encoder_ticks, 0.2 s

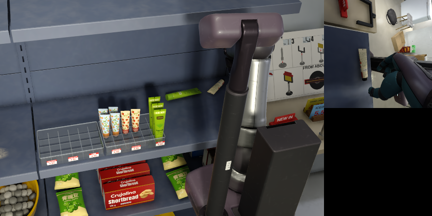R joints 14 22 -2 101 -8 87 116, 378 -104 940, -8 46 -89, -75 -61 -25, 33, tips 15 14 125, 15 79 126, 6 44 74, -10 40 66, -21 39 60. Torso joints 609. Base. Camera -769 577 1967, 74 -25 -62, -29 -96 4
2210,2302,2020,3194,1958,3038,3365,33,15,14,125,15,79,126,6,44,74,-10,40,66,-21,39,60,609,0,0,2048

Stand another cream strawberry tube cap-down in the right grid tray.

2281,2417,1984,3126,2074,3149,3487,33,15,14,125,15,79,126,6,44,74,-10,41,65,-21,39,60,609,0,0,2048
